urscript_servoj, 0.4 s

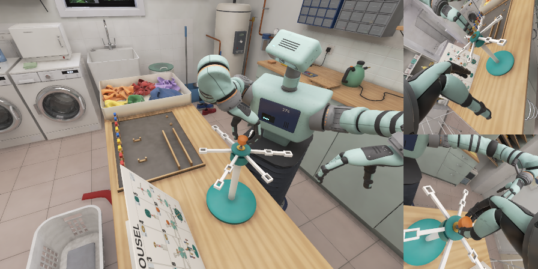R joints 113 17 -29 39 153 -141 -2, 523 45 310, 0 0 -100, -42 91 0, 23, tips 14 20 105, 18 56 105, 4 55 105. L joints -55 133 90 74 164 -97 -9, 503 296 308, 1 1 -100, -47 88 0, 81, tips 13 10 103, 18 -89 104, 3 -90 105. Torso joints 200. Base. Camera 935 231 647, -61 -51 -60, -66 75 2
servoj([1.9719, 0.3033, -0.5139, 0.6843, 2.6719, -2.4526, -0.0273]) # right
rq_move(182) # right
set_thumb([0.014, 0.020, 0.105]) # right
set_index([0.018, 0.056, 0.105]) # right
set_middle([0.004, 0.055, 0.105]) # right
servoj([-0.9556, 2.3295, 1.5779, 1.2995, 2.8656, -1.6844, -0.1588]) # left
rq_move(0) # left
set_thumb([0.013, 0.010, 0.103]) # left
set_index([0.018, -0.089, 0.104]) # left
set_middle([0.003, -0.090, 0.105]) # left
set_torso([0.200])
set_base([0.000, 0.000, 0.0000])

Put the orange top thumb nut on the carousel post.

servoj([1.9657, 0.3094, -0.5151, 0.6993, 2.6761, -2.4520, -0.0206]) # right
rq_move(229) # right
set_thumb([0.015, 0.033, 0.101]) # right
set_index([0.017, 0.047, 0.103]) # right
set_middle([0.004, 0.050, 0.104]) # right
set_base([0.000, 0.000, -0.0004])
